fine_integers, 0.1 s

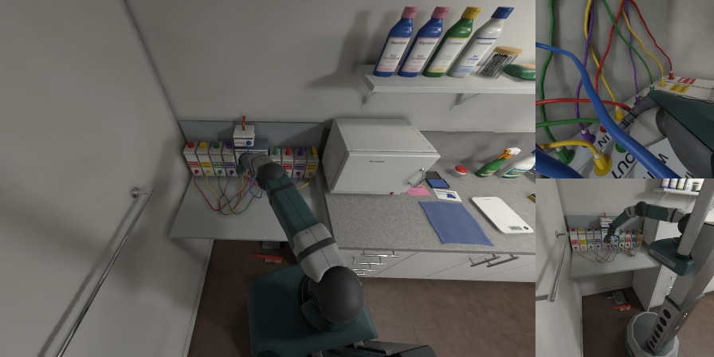R 805 153 965, 55 -48 -68, 17 86 -47, 0, tips 16 36 124, 17 54 125, 6 44 69. Base. Head -10 49. Camera 14 161 1790, 64 -11 -76, -17 -99 0
80512,15336,96520,240,24294,-6887,0,1612,3637,12438,1707,5420,12544,618,4366,6947,0,0,0,-1696,8610

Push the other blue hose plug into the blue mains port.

81368,15001,96714,313,24256,-6899,0,1612,4537,12138,1807,4520,12243,618,4366,6647,-7,0,4,-1696,8610
